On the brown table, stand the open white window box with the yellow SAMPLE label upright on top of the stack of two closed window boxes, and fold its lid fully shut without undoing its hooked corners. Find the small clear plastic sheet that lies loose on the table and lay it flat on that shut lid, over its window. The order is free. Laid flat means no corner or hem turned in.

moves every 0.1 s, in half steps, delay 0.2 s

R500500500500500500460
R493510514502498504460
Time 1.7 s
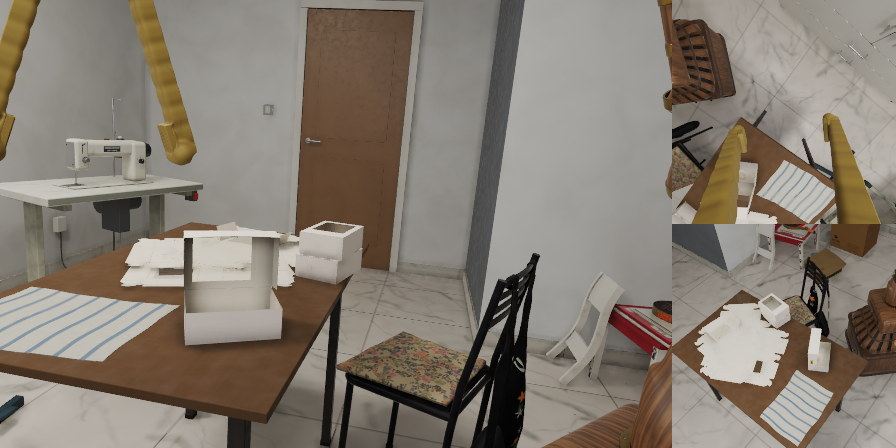C512 R439509366500600500417500445140

R478524535509492510460
R465538558515484517500
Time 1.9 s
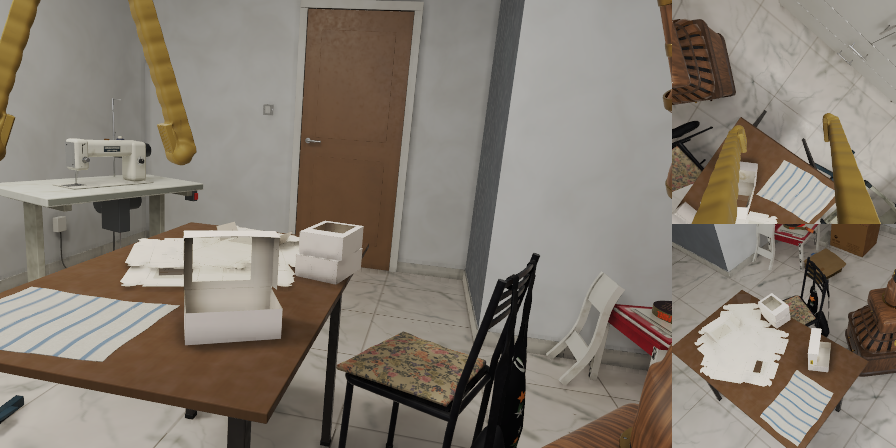C512 R438510367499600501417499444140

R454550579519478525460
R453554591524472529460
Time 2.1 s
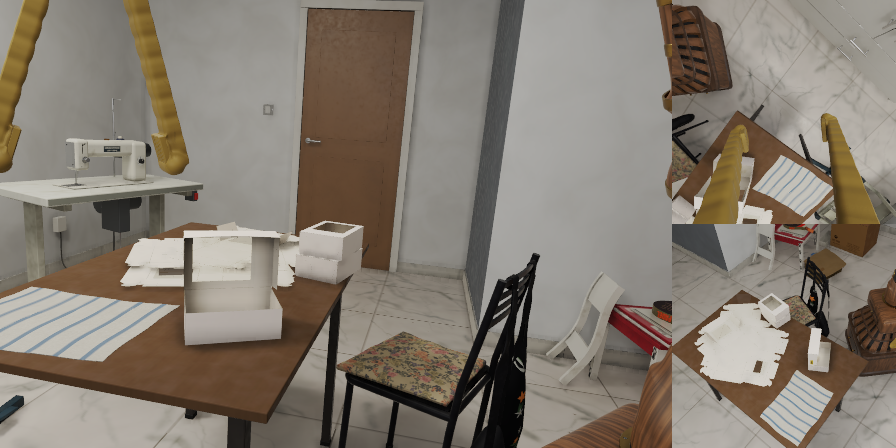C512 R435513371495600504419498441130

R455556599526466531460
R461554600526462531460
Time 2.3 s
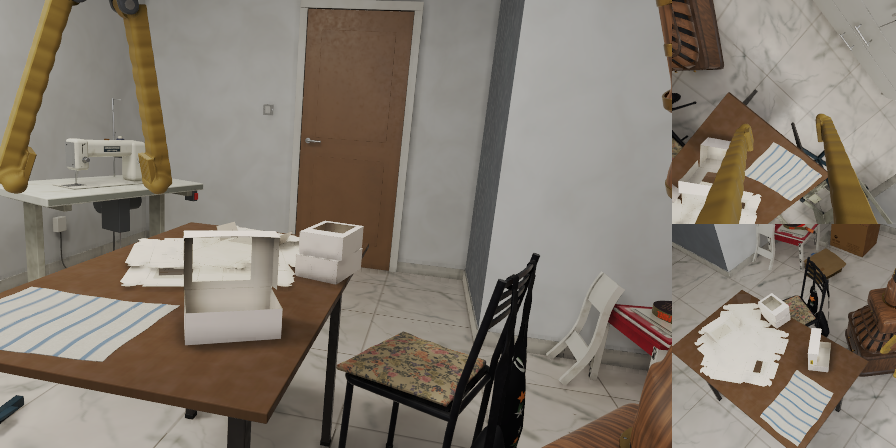C512 R429521383482598512427495431108

R474552604526458529460
R494550604525456527460
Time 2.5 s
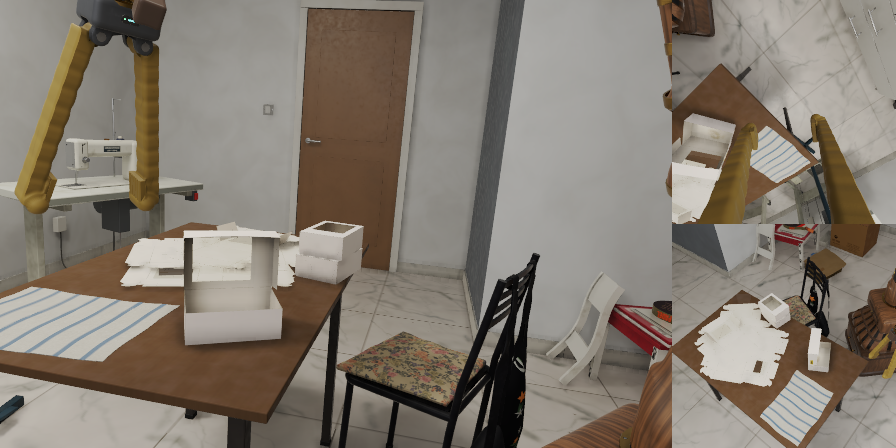C512 R424527394470594517439494421090

R516550603525456525460
R539548596521458521466
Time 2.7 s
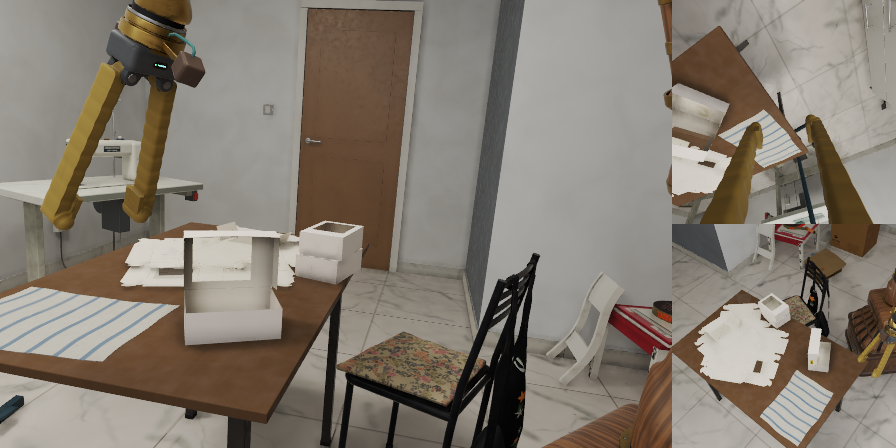C512 R423533406458589519453497412072

R559546589517460517500
R571544582515464513500
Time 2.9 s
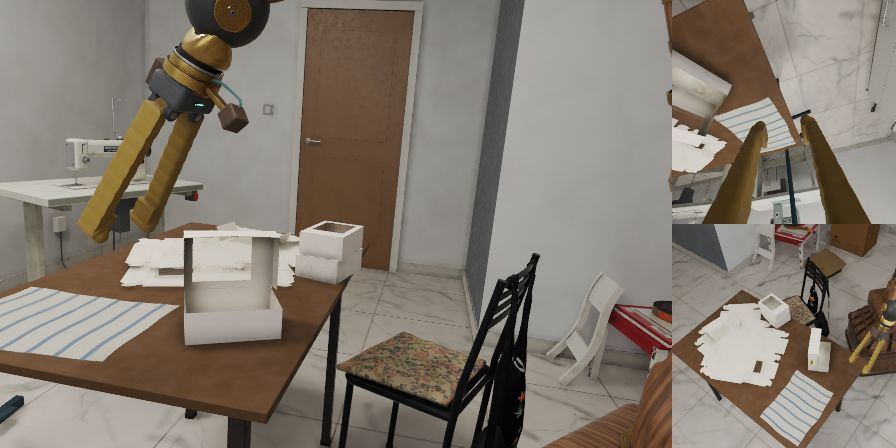C512 R427538417448584518468501405054

R578542578513466511500
R580540574509470510500
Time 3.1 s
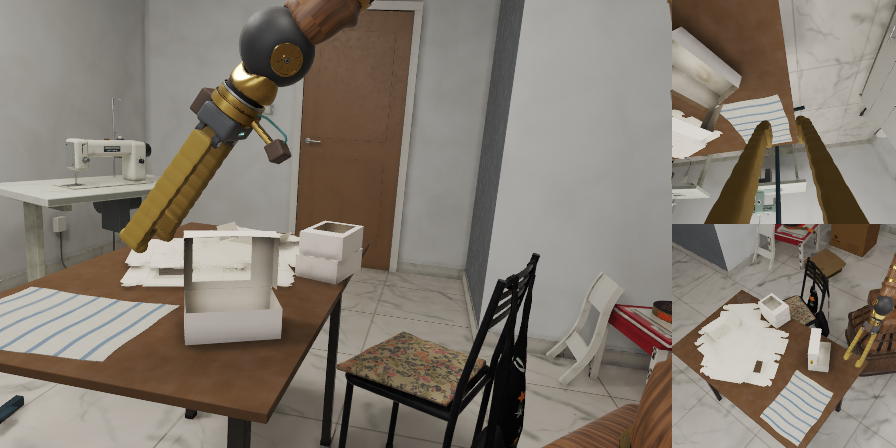C512 R434543426441580514482504402038

R578538568506474508500
R574538564504476506500
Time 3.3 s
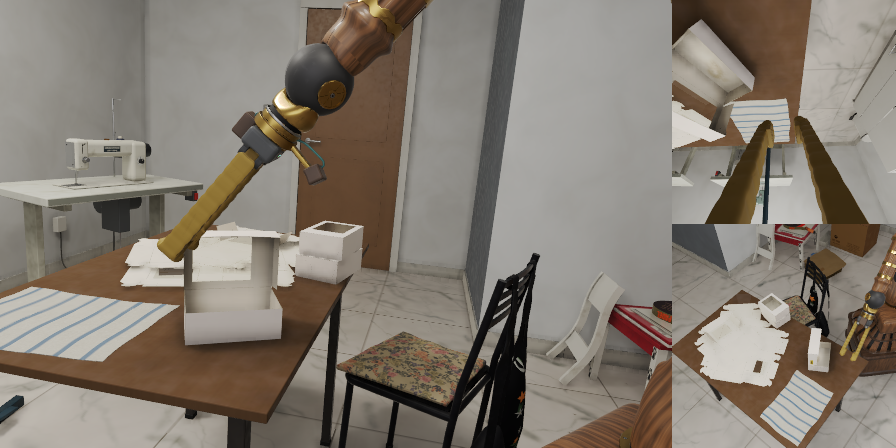C512 R443548434436577508495506400038

R569542562500478506500
R563548561498480504500
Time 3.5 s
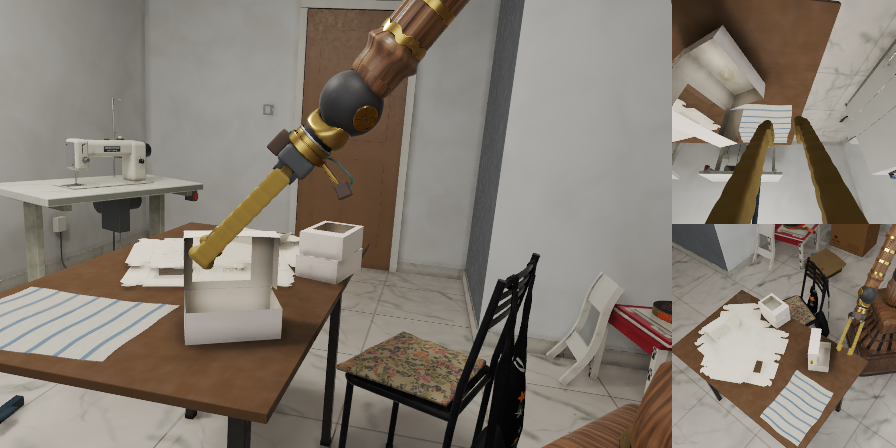C512 R451553441433574503504508400038

R557550559498482504500
R549554555496482504500
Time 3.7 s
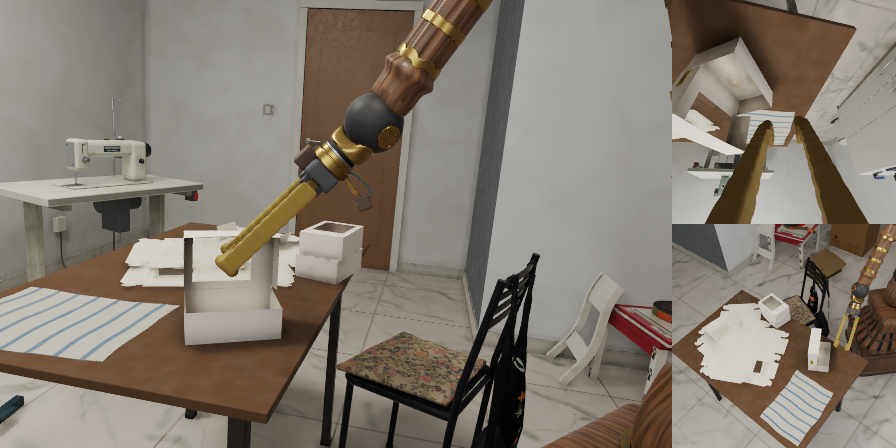C512 R459558448431573496513507401038

R541560554492482506500
R531560552490484507500
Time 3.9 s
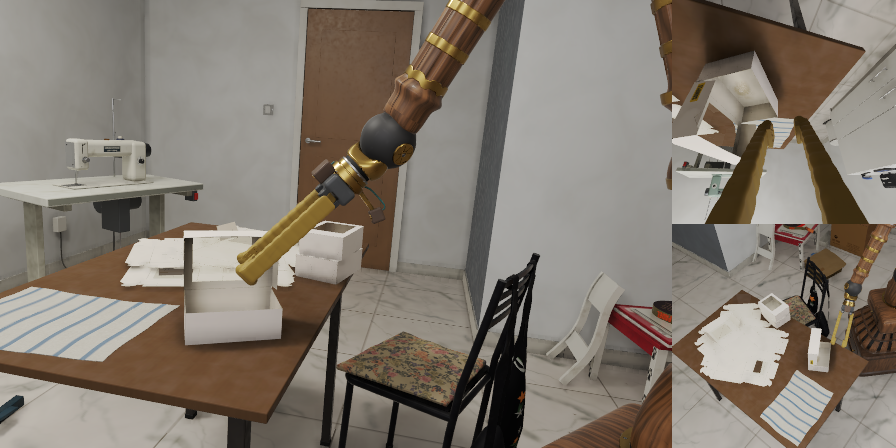C512 R463562452430571492518506402038

R518554543492486504500
R508540530494490502500
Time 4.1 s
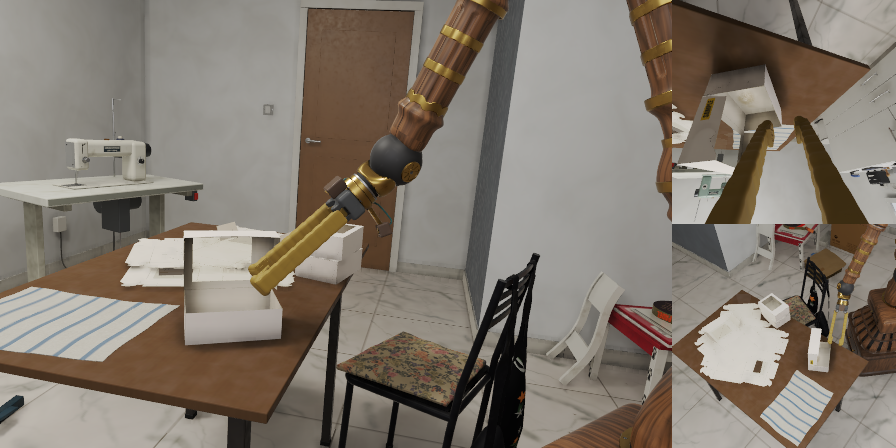C512 R468571460429568482526502404038

R503518514
R500504504
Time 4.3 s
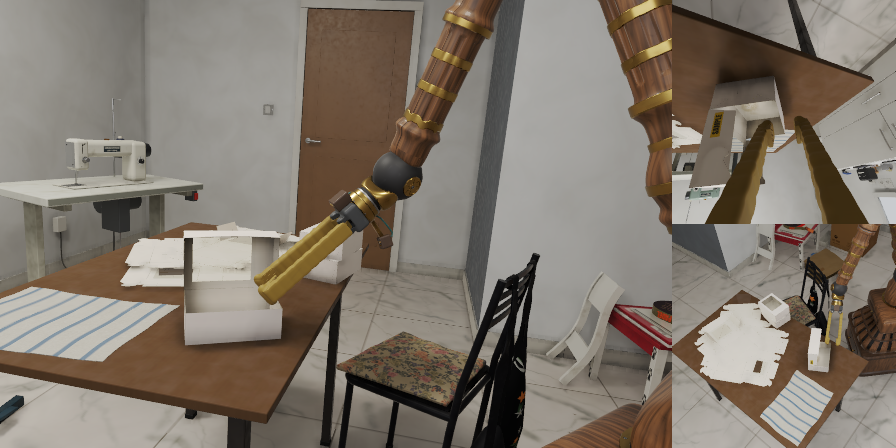C512 R469575463429567478530501405038

R500500500
hold
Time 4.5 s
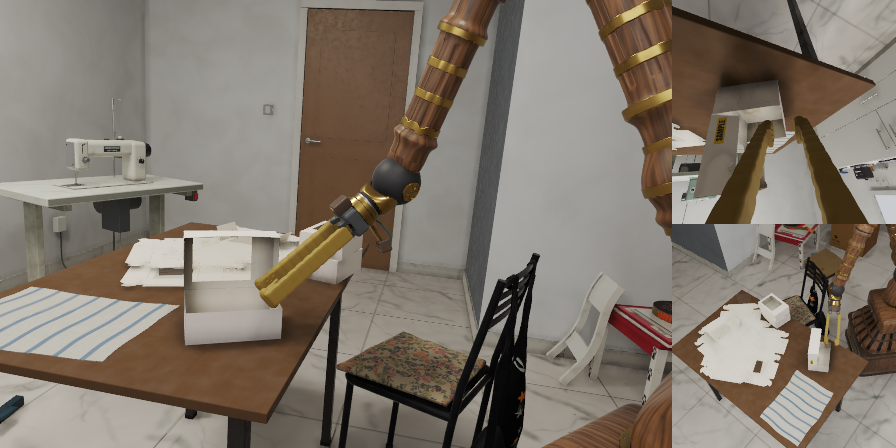C512 R469576464429567477531500405038

R492506498500500500497
R474522493
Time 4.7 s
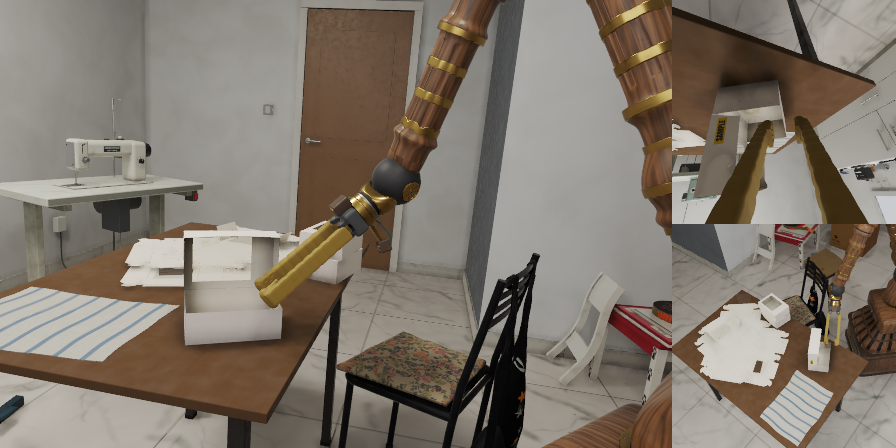C512 R469576464429567477531500405038

R461536488500500500491
R457540486
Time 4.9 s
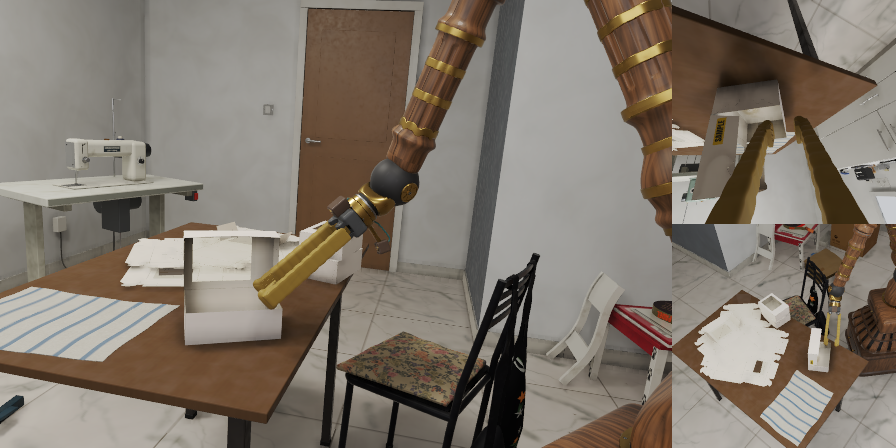C512 R466578463429567477531500405038

R459536488500500500482
R465530490
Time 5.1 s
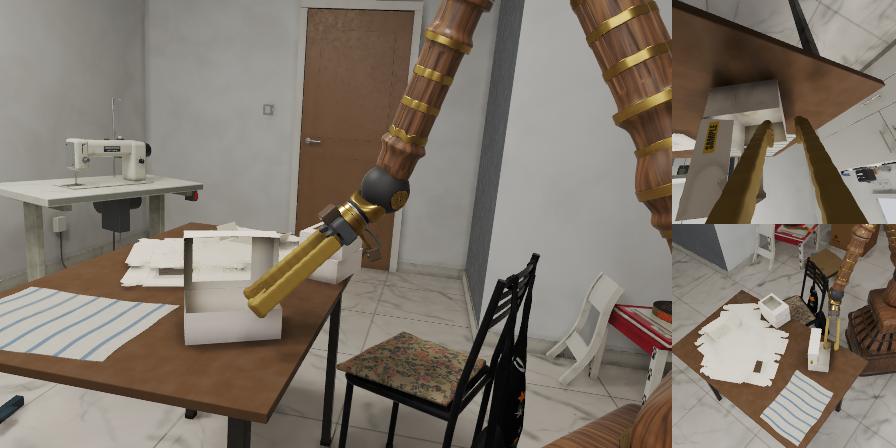C512 R462583461429567477531500405034

R475524491
R488512497
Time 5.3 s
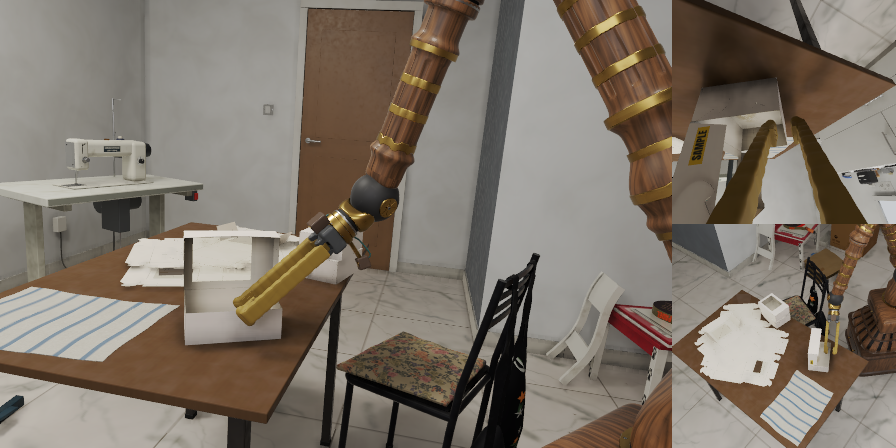C512 R458586460430567477531500405020

hold
hold
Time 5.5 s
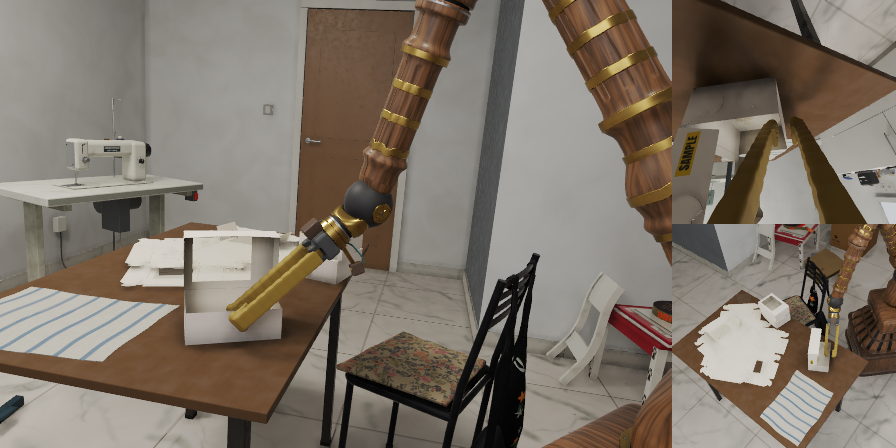C512 R456588460429567477531500405020

R502498500500500500480
hold
hold
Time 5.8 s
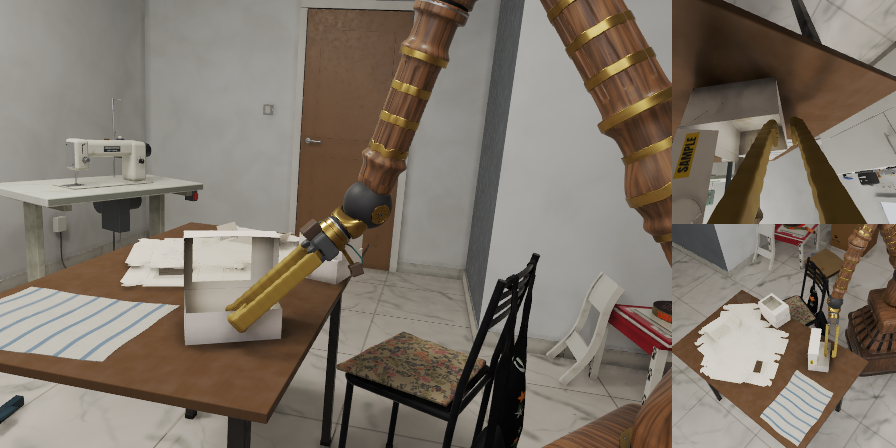C512 R456588460429567477531500405020

hold
hold
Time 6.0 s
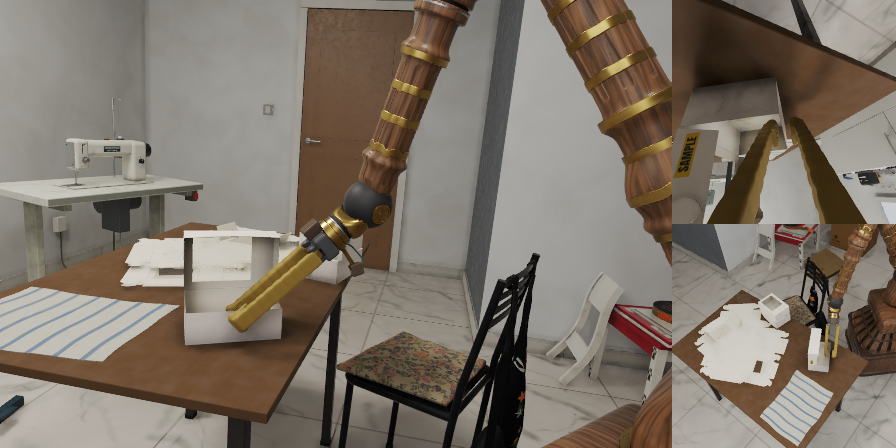C512 R456588460429567477531500405020

hold
hold
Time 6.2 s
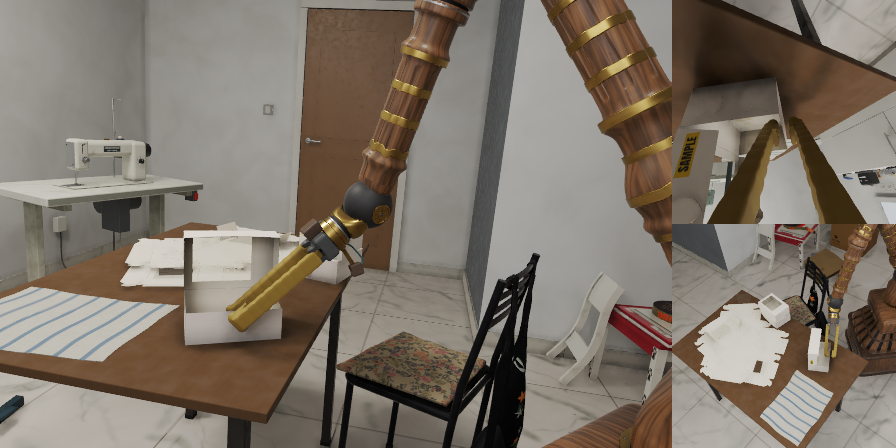C512 R456588460429567477531500405013

hold
hold
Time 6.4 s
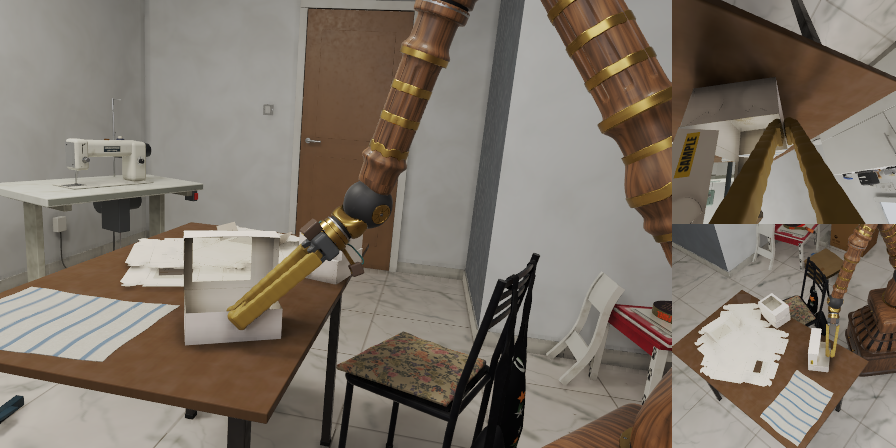C512 R456588460429567477531500405000

hold
hold
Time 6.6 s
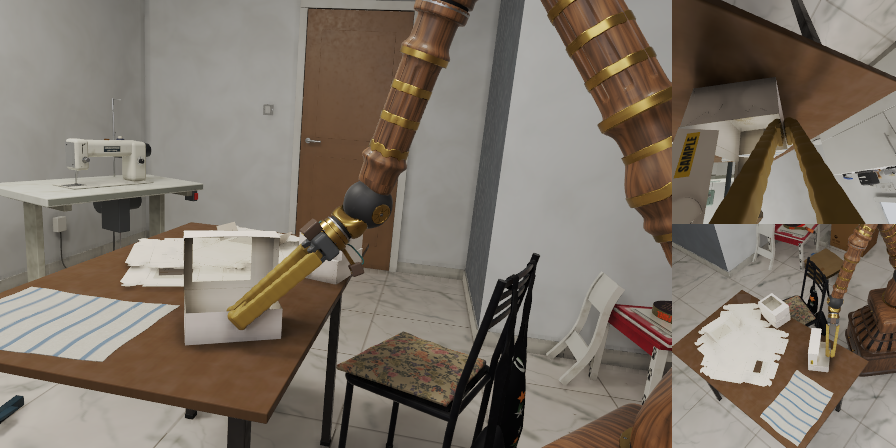C512 R456588460429567477531500405000

hold
R501466510500504500500
R505434526500512500500
R511418557502524500500
